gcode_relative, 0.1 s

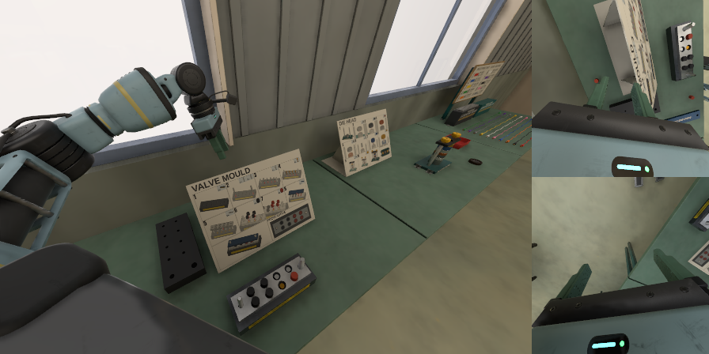R 344 -392 402, 0 0 -100, 0 100 0, 110. L 555 326 318, 9 -27 -96, -93 -37 1, 41. Base. Head 20 38. Camera 138 30 598, 74 27 -61, 34 -94 0

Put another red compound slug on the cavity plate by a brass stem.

T2 G91 G1 X11.3 Y19.7 Z-5.0 A-0.5 B0.0 C4.5 S41.3
